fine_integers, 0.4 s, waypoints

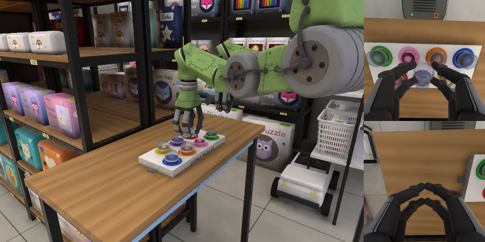R 484 -296 89, 0 0 -100, -1 100 0, 0, tips 18 -5 146, 18 8 146, -18 7 146, -18 -6 146. L 459 8 86, 0 1 -100, -1 100 1, 29, tips 19 22 147, 18 -23 147, -18 -21 146, -18 20 146. Base. Camera -18 649 403, 59 -74 -33, -79 -62 -2
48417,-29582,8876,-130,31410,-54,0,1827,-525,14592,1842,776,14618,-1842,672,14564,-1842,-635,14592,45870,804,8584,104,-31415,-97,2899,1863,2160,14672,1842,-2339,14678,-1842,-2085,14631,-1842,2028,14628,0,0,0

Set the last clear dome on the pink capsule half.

48417,-29582,8876,-129,31406,-50,0,1827,-277,14441,1842,381,14457,-1842,338,14431,-1842,-336,14410,44601,-3743,6184,97,-31406,29,1517,1793,1573,14509,1842,-1482,14415,-1842,-1602,14458,-1842,1502,14500,77,-1,0
